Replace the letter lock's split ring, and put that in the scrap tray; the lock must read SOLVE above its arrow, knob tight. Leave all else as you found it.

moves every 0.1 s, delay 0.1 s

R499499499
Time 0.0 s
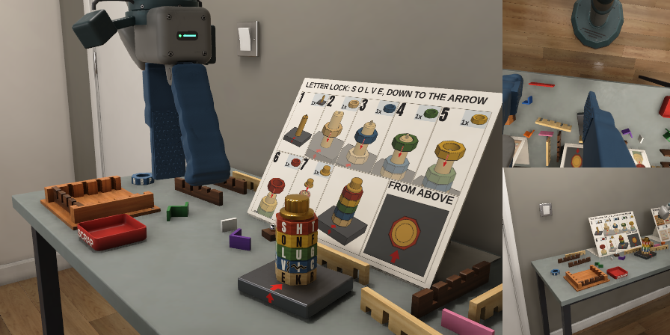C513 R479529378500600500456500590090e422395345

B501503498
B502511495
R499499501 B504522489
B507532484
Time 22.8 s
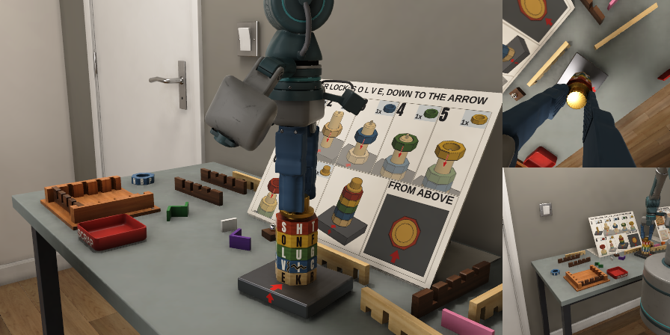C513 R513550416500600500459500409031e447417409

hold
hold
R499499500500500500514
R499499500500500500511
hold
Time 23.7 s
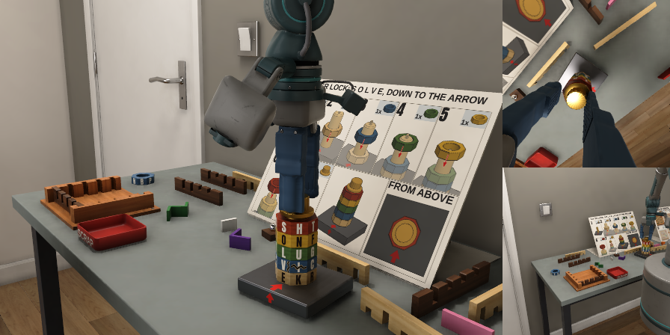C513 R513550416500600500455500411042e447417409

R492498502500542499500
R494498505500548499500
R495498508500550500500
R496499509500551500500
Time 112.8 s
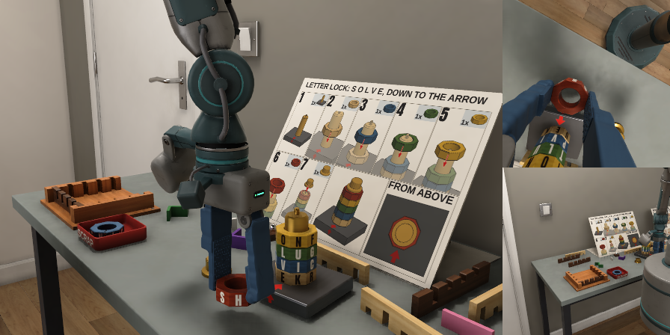C513 R490573405499600500428500569053e451421404

R499476500
R499464500
R500457501
R504455505
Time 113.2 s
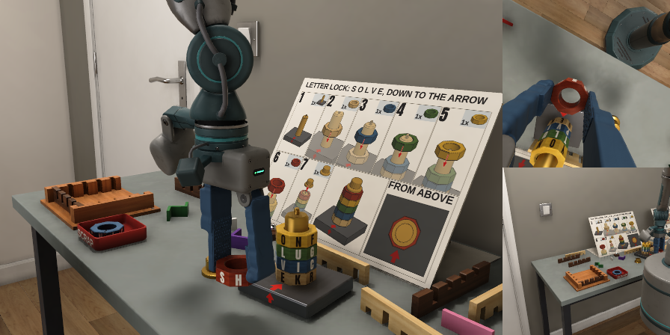C513 R490564405500600500428500569053e445415404

R510459511499501500500
R520471520
R528484528
R531495531
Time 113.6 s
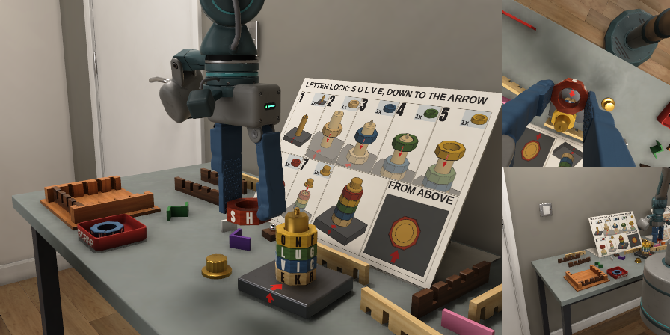C513 R495547410500600499428500570053e437408406

R529500530
R522503523
R513504514
R505503506
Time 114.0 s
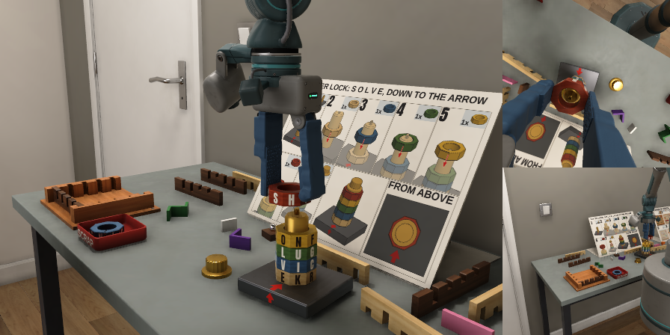C513 R508547422499600499428500570053e443413413

R501500502
hold
hold
R500505499
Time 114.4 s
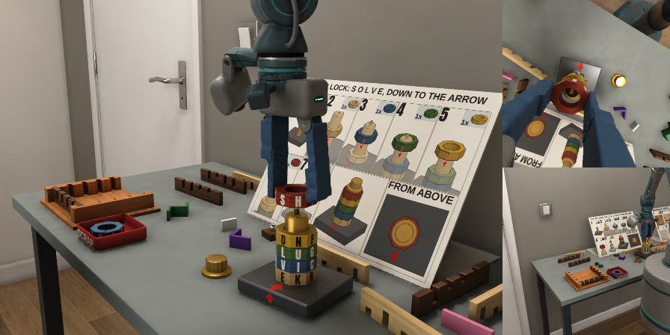C513 R509548424500600500428500570053e444415414

R500510499501500500500
R500512499
R499511500
R498510500
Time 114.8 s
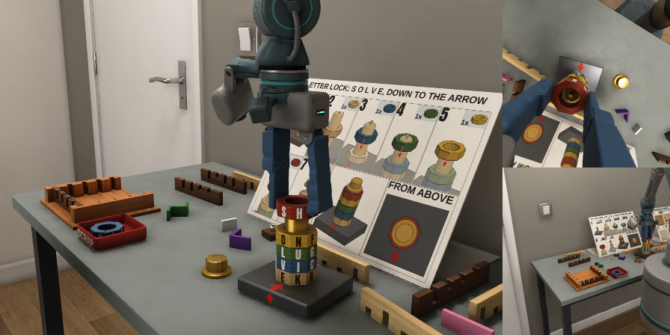C513 R510552424500600500428499570053e446417413

R498509500
R499507500
R499506500
R499503500
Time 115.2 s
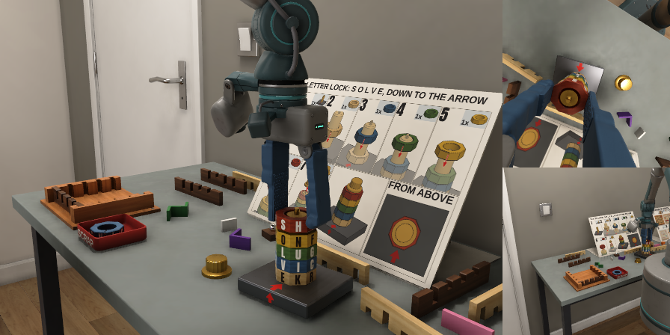C513 R509557424500600500428500570053e448419414

hold
hold
R499500500500500500514
R499500500500500500511
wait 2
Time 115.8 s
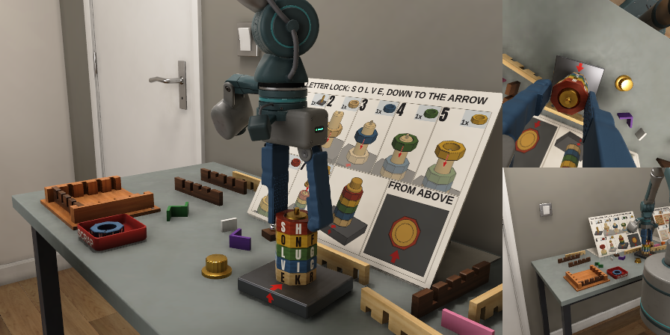C513 R509557424500600500428500570065e449420414

hold
hold
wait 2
R498497501
R497495502
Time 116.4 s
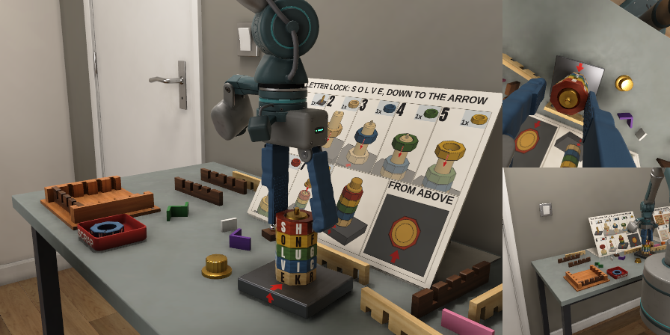C513 R509557424500600500428500570064e449420414

R498487501
R498478501500500499480
R492469503
R482469508
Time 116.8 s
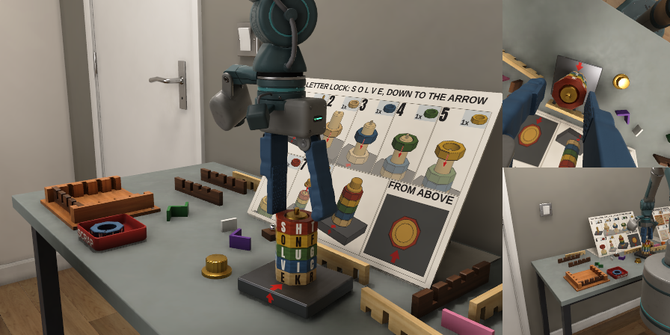C513 R509552425500600500428500570064e446417414

R470484514
R461503519
R457516521
R459521520
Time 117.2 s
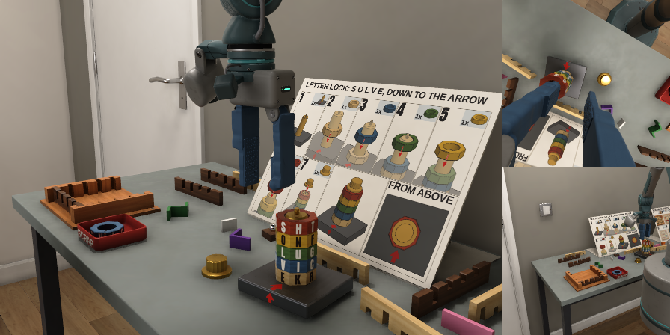C513 R497546430501600500428501570044e437409416

R467529516
R477535511
R487532505
R494523501
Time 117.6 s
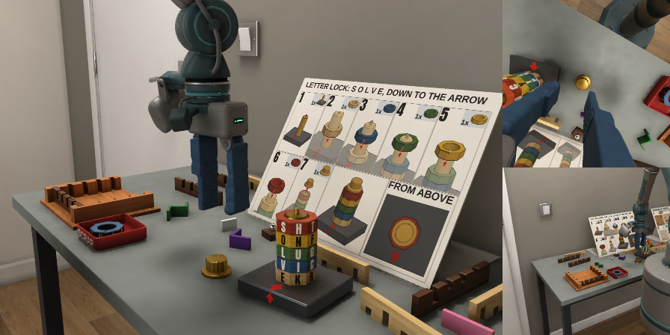C513 R483559437501600500428501570044e438411423

R498511499
R499503499
R499499500
hold
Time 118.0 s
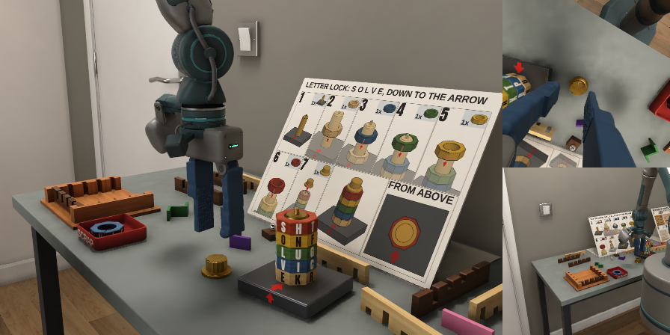C513 R482565438500600500428500570044e442415425

R499501500
R500511500500499501500
R500523500
R500528500
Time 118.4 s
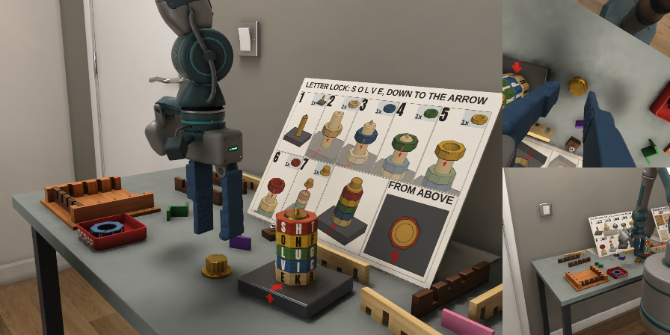C513 R482567438500600500428500569044e443417425

R500525500501500499494
R500516499
R501507497
R500502498500500500504
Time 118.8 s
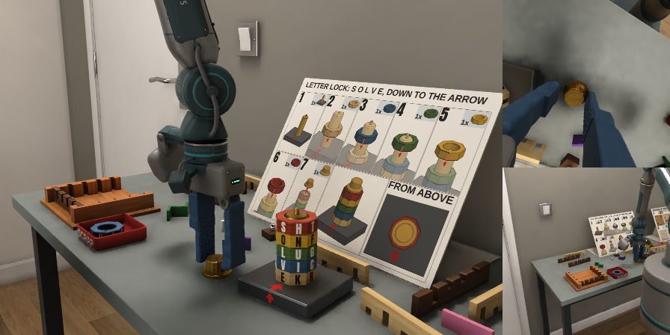C513 R483578438500600500428500569044e449425427

hold
hold
R500498500500500500462
hold
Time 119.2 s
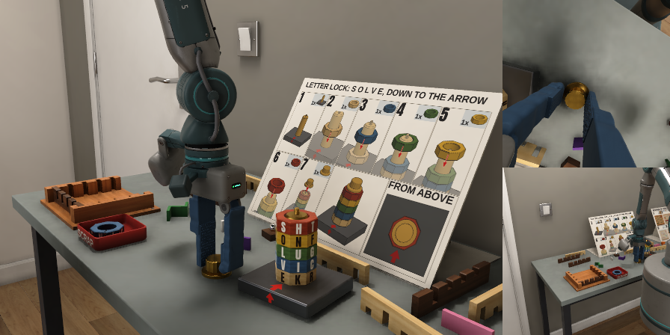C513 R483579438500600500428499569038e450426427

hold
hold
R499497499
R499493499
R499488499
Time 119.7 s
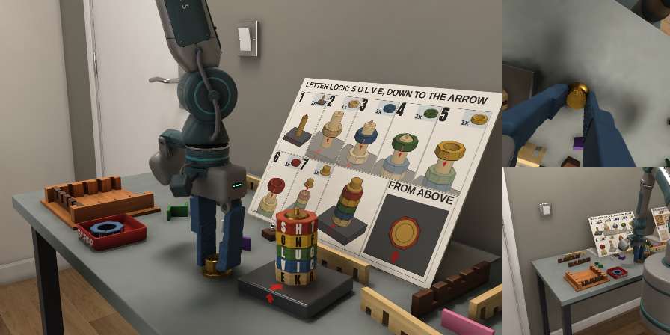C513 R483579438499600500428499569031e450426427

R499486500
R499485500
R499486499
R499488499
